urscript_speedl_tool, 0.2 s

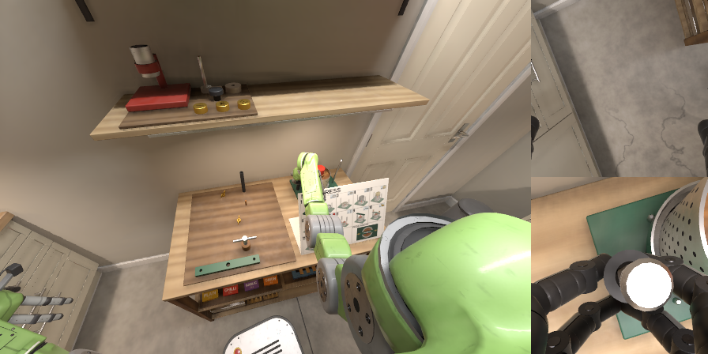R 188 716 667, 5 90 44, 100 -3 -5, 12, tips 18 -11 146, 18 17 146, -18 7 146, -18 -6 146. L -642 600 89, -16 96 23, 97 19 -15, 126, tips 18 74 147, 18 -74 147, -18 -74 147, -18 74 147. Base. Head -21 46. Camera 1676, 0 72 69, 100 0 0

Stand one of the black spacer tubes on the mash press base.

speedl(in_tool([0.000, 0.000, 0.000, 0.00, 0.00, 0.00]), a=5) # right
rq_move(227) # right
set_thumb([0.000, -0.006, 0.001]) # right
set_index([0.000, 0.008, 0.001]) # right
set_middle([0.000, 0.010, 0.002]) # right
set_ring([0.000, -0.010, 0.003]) # right
speedl(in_tool([0.001, -0.001, 0.001, 0.00, 0.00, 0.00]), a=5) # left
rq_move(0) # left
set_thumb([0.000, 0.000, 0.000]) # left
set_index([0.000, 0.000, 0.000]) # left
set_middle([0.000, 0.000, 0.000]) # left
set_ring([0.000, 0.000, 0.000]) # left
set_base([0.000, 0.000, 0.00])
set_head([0.00, 0.00])
